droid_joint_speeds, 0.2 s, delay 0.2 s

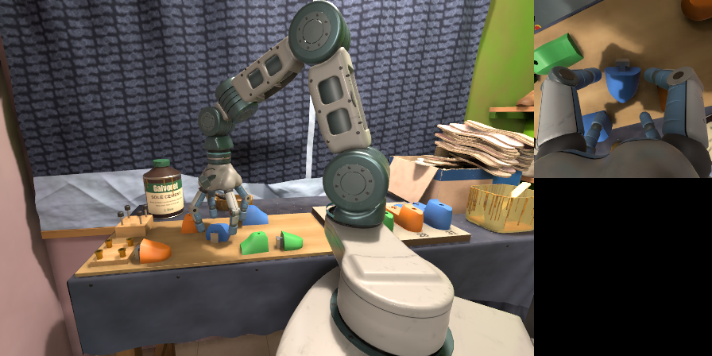R joints 59 -63 12 117 0 51 27, 477 -117 45, -1 0 -100, 92 -39 0, 99, tips 0 -59 157, 59 0 158, 0 59 158, -59 0 158. Torso joints 447. Base. Camera 55 339 324, 51 -82 -25, -85 -53 1

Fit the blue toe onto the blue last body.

[0.00, 0.01, 0.06, 0.02, 0.00, -0.08, -0.01, 0.40, 0.000, 0.016, 0.000, -0.019, 0.000, -0.003, 0.000, -0.027, -0.003, 0.024, 0.000, -0.002, 0.000, 0.000, 0.000, 0.00]
